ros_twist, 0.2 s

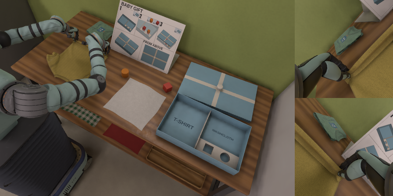R 654 -111 27, 0 0 -100, 100 -1 0, 0, tips 11 32 104, 18 43 105, 4 44 105. L 655 119 26, 0 0 -100, -100 0 0, 0, tips 12 -32 105, 17 -44 106, 4 -44 105. Base. Camera -109 -740 994, 51 21 -83, 47 -88 7

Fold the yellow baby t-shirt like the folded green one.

right_twist: {linear: {x: 0.028, y: 0.003, z: -0.008}, angular: {x: 0.00, y: 0.00, z: 0.00}}
right_gripper: {position: 0.028}
right_thumb: {thumb_x: -0.005, thumb_y: -0.093, thumb_z: 0.012}
right_index: {index_x: 0.003, index_y: 0.060, index_z: 0.001}
right_middle: {middle_x: 0.002, middle_y: 0.042, middle_z: 0.003}
left_twist: {linear: {x: 0.029, y: -0.002, z: -0.010}, angular: {x: 0.02, y: -0.03, z: 0.00}}
left_gripper: {position: 0.028}
left_thumb: {thumb_x: -0.003, thumb_y: 0.099, thumb_z: 0.008}
left_index: {index_x: 0.003, index_y: -0.079, index_z: 0.007}
left_middle: {middle_x: -0.001, middle_y: -0.058, middle_z: -0.001}
cmd_vel: {linear: {x: 0.000, y: 0.000}, angular: {z: 0.00}}
